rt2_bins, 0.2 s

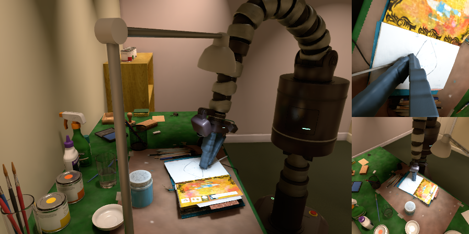R 566 -249 25, 29 -7 -95, 93 -21 30, 0. Camera 1293 143 523, -76 -55 -34, -59 81 0

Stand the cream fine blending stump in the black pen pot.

0 128 128 130 128 128 128 254
